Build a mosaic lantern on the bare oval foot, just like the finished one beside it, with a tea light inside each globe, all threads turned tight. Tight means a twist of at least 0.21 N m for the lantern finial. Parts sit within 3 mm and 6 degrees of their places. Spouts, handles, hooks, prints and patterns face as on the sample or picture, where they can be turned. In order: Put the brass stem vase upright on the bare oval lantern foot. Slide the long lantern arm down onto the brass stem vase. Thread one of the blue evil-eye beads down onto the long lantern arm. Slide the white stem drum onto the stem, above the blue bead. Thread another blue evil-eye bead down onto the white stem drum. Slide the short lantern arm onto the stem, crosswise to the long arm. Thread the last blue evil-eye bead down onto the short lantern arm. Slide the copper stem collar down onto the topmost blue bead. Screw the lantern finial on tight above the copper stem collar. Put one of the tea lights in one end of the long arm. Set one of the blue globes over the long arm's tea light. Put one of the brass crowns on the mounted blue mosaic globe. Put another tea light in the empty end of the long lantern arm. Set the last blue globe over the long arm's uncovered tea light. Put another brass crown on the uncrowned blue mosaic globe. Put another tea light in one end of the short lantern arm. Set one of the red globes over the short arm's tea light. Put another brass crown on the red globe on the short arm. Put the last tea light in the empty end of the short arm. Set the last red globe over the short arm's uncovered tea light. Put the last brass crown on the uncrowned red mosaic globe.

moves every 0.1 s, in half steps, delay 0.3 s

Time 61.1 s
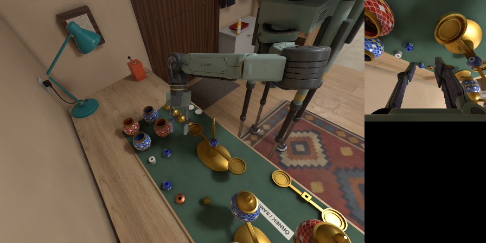C548 R479627355487585448597500474045e565563342

R438516472498538502500
R437518470500540502500
R439516468500538502500
R441516470500536502500
R450514475500532502500
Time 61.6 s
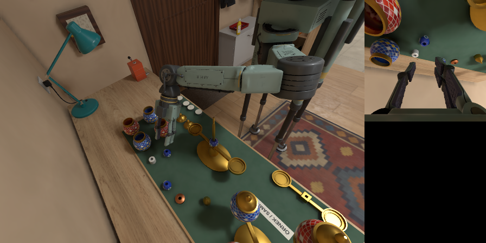C548 R462631348469584455582499443045e564569340

R464510480500524502500
R479506488500514502500
hold
hold
R500498500500500500500
